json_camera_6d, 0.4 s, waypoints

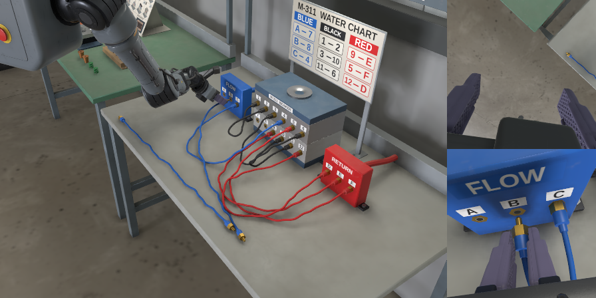R -8 -199 1812, 59 34 73, 54 50 -67, 18. L -652 -782 1625, 1 80 59, 90 26 -36, 94. Base. Camera 1771, -1 -80 -59
{"right": {"position": [-0.008, -0.199, 1.812], "rotation": [0.593, -0.797, -0.115, 0.543, 0.501, -0.674], "gripper": 0.018}, "left": {"position": [-0.652, -0.782, 1.625], "rotation": [0.443, -0.537, 0.718, 0.896, 0.256, -0.361], "gripper": 0.094}, "base": [0.000, 0.000, 0.000]}

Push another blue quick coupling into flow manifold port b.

{"right": {"position": [0.000, -0.202, 1.817], "rotation": [0.596, -0.794, -0.118, 0.535, 0.503, -0.678], "gripper": 0.000}, "left": {"position": [-0.652, -0.782, 1.625], "rotation": [0.443, -0.537, 0.718, 0.896, 0.256, -0.361], "gripper": 0.094}, "base": [0.000, 0.000, 0.000]}
